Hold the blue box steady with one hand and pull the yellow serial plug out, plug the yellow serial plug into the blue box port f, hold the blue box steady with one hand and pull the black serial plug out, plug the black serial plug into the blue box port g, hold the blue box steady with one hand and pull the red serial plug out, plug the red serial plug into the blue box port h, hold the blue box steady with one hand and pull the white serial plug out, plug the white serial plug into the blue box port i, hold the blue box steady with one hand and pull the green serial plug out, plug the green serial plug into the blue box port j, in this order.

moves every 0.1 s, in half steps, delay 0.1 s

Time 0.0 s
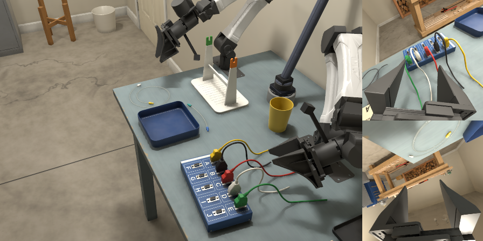C539 R475660543419544461530474408075 L554660406412547490516547587075

hold
R496492487498498498500 L500498502496506498500
R488480466495494493500 L498496504489514495500
R480466437490492487500 L495490507479524491500
R478458406485490478500 L495488511471532488500
R483460385482488471500 L494488513466536485500
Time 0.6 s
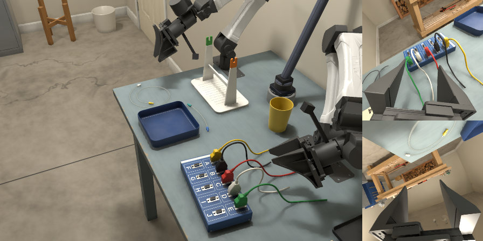C539 R473656538421545457533472410075 L553658406413548494521550584075

R490468372480490467460 L496488514462538483500
R501482367483492463460 L496488516462540483500
R511492364485496462460 L496490516460542483500
R521502366487498460460 L496492516462542483500
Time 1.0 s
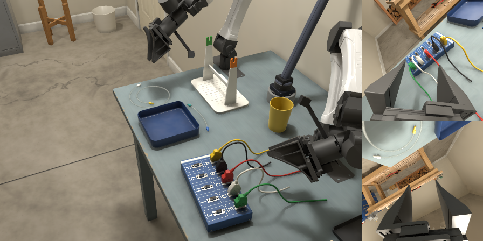C539 R470650517432549446537460416035 L552654407415552500538562569075

R531510371491502463472 L496494516462542483500
R540520374493504463500 L496496516462540483500
R548524377494506465500 L496496516462540483500
R556526380496506467500 L494498515462540481500
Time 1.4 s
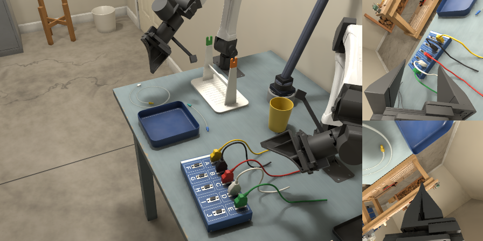C539 R474649498442556441535451420000 L550652408418557506552569550075

R563526385496508469500 L492498515460540481500
R571528390497508473500 L492500515460538481500
R576530395497508473500 L490502515460538483460
R581530400499508476500 L488504513460538483460
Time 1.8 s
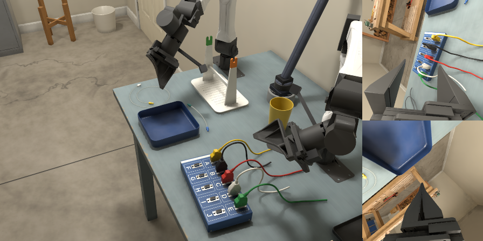C539 R486653476452562438529444422000 L547649411425565511565573521071

R585530402499508478500 L487506510460538483471
R589530405499508480500 L485506510460538483500
R593530407499508480500 L483506510460536483500
R590526413498508482500 L483508510460536481500
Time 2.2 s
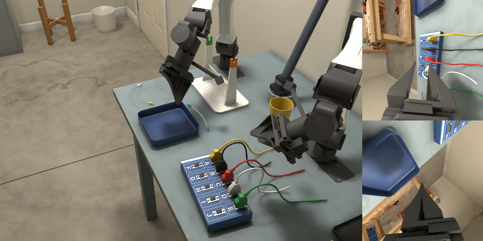C539 R500657460459566437524441423000 L544649414431571513571570495030

R587524420498508484500 L481510510460536481500
R577522433498508486500 L479512509458536482500
R565520448500508488500 L477514509458536482500
R545514463499508490500 L475514509458536482500
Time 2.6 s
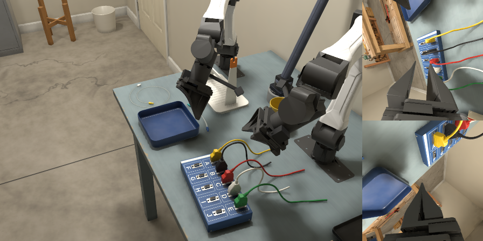C539 R514660447465568435520438424000 L539649417438578512572562469030

L473514509458536482500
R509506493 L471514508458536484500
L469516508458536484500
L469516508458536484500
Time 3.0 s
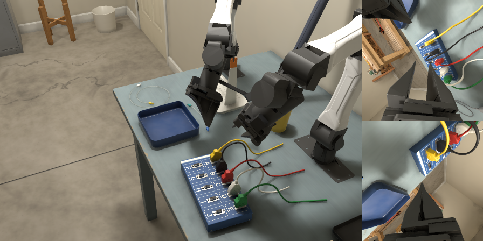C539 R519661443466568435517437424000 L534650420445583510568552447030

L467516506456536484500
L465516506456536484500
L465514506456536484500
L467514504456536484500
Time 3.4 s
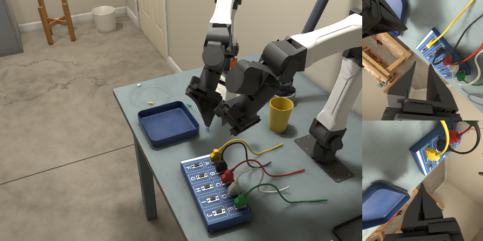C539 R519661443466568436516437424000 L527651423452587503557534425030

L467512506456536484500
L469512504458536484500
L471512504460536485500
L476510501463532487500
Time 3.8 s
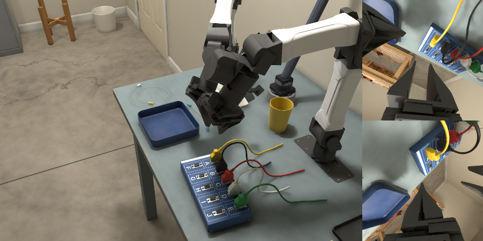C539 R519661443466568436516437424000 L521653426457590495543516411030

L482508498469526488500
L491506495477518491500
hold
hold
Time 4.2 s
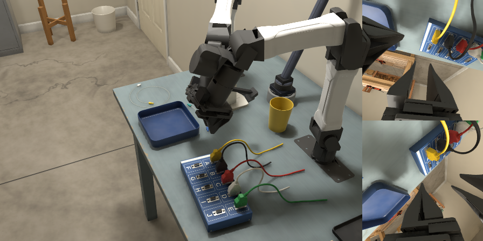C539 R519661443466568436516437424000 L517654427459591489532502405030

hold
R498506500 L505502495
R504514484494502501500 L503512492497502492500
R512524467484502502500 L504522488500502486500
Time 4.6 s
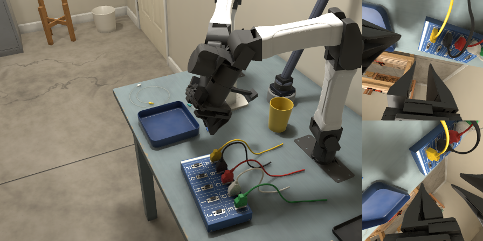C539 R519661443466568436516437424000 L517654427460591487531500405030

R519534450473500503500 L504530484499504480500
R520534436466500502500 L506532483499506478500
R517526430461502503500 L508532483499506478500
R515518431461502503500 L510534483499508480500
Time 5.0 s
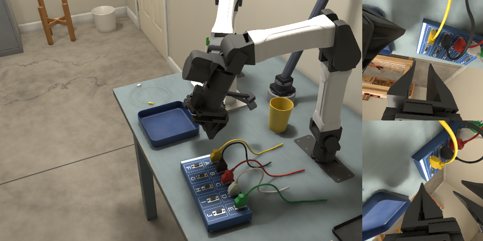C539 R522668440467566433517434427000 L516658425466593487530498405030

R507510442467502504500 L508534485498506482500
R502506456473502503500 L502534488498506486500
R498504469 L499532490497506490500
R497510479 L501530492
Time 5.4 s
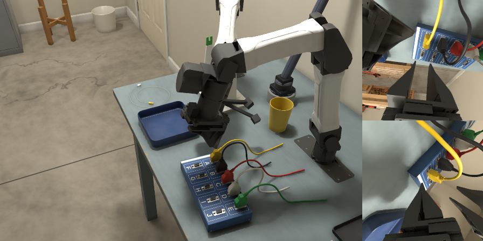C539 R525674433467556424519425436000 L517663423475596488528495404030

R498514488490504501500 L501530494499504496500
R497518492 L501532496
R498524500500504500500 L496530498
R499532508506502499500 L496528498498502502500
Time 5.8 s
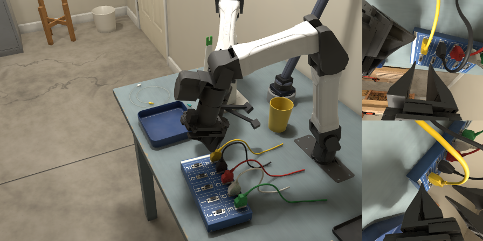C539 R525677432466554423519423438000 L518668423478597488526494404030

R501552526518502498500
R504578545531500498500 L492512497
R508602564543498497500
R510624582555498497500
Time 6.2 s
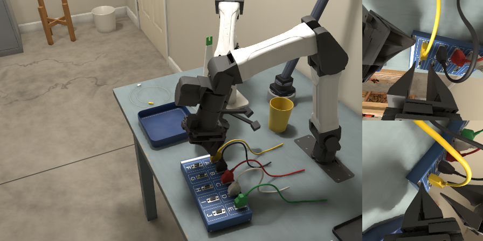C539 R525677431466553422518422440000 L518670423478597488526494404030

R512640598565496498500
R514652613573496497500
R513652617575496498500
hold
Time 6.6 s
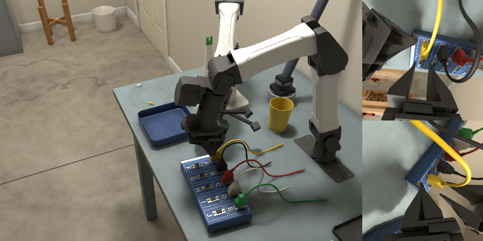C539 R525679431466553422517422440000 L518670423478597488526494404030

hold
hold
L506512503498500502500
L513520510
L517528510500498502500
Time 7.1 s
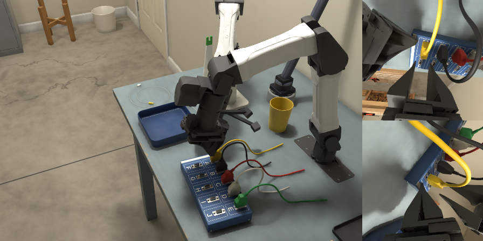C539 R526680431466554423517422439000 L518671423478597488526494404030

L511528507
L502528502
L496528501
hold
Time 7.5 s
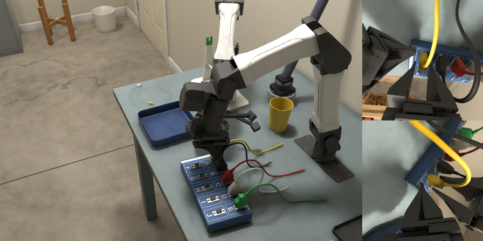C539 R526680431466554423516422439000 L522676424480597488526494404030

L490510501
hold
L492500499499498504470
hold
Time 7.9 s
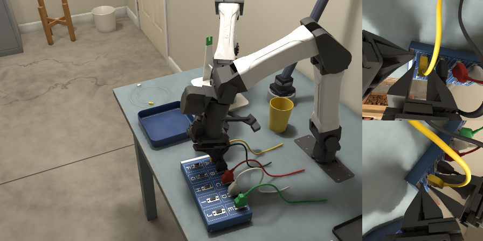C539 R525680431466554423516422439000 L521678425478597488526494404030

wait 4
L500492500498500500500
L504482501
L504474501498500498500
L502466498
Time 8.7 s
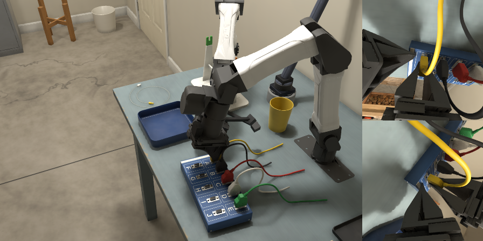C539 R525680431466554423516422439000 L521678425478597488526494404014

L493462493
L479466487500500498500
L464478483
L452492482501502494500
